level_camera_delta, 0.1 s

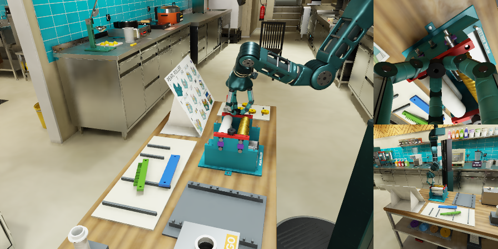R 185 440 944, 0 100 0, 18 0 -98, 20, tips 0 -18 152, 17 10 152, -15 9 152. Base. Camera 603, -1 47 88, 100 3 0

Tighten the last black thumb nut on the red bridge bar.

R501499500500501500485t500505498i493496497m506496497 B500500500
